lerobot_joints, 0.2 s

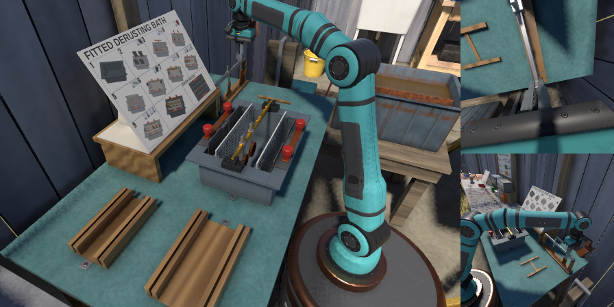R joints 25 18 70 0 92 58, 769 -325 148, 0 0 -100, 99 12 0, 5. Base. Camera 165 759 639, 39 -65 -65, -86 -52 0
{"j1.pos": 24.7, "j2.pos": 18.2, "j3.pos": 69.6, "j4.pos": 0.2, "j5.pos": 91.9, "j6.pos": 58.2, "grip.pos": 5, "forward.pos": 0.0, "left.pos": 0.0, "turn_left.pos": 0.0}

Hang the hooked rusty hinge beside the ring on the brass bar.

{"j1.pos": 24.7, "j2.pos": 18.4, "j3.pos": 67.4, "j4.pos": 0.2, "j5.pos": 93.9, "j6.pos": 58.1, "grip.pos": 0, "forward.pos": 0.0, "left.pos": 0.0, "turn_left.pos": 0.0}
